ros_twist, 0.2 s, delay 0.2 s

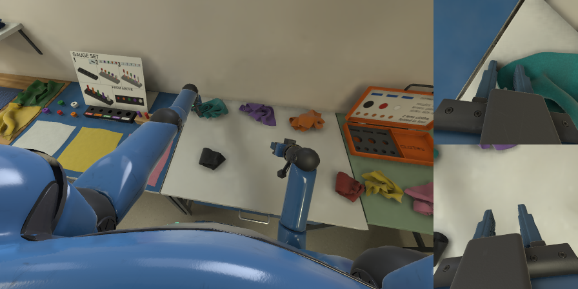R 514 -192 937, 66 12 -74, 4 -99 -12, 39. L 789 272 818, 40 11 -91, 42 -91 7, 28. Base. Head 10 58. Camera 97 11 1554, 52 9 -85, 17 -98 0

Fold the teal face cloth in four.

right_twist: {linear: {x: 0.000, y: 0.000, z: 0.000}, angular: {x: 0.00, y: 0.00, z: 0.00}}
right_gripper: {position: 0.039}
left_twist: {linear: {x: 0.001, y: -0.004, z: 0.005}, angular: {x: -0.03, y: 0.01, z: 0.00}}
left_gripper: {position: 0.011}
cmd_vel: {linear: {x: 0.000, y: 0.000}, angular: {z: 0.00}}
head: {pan: 0.00, tilt: 0.00}
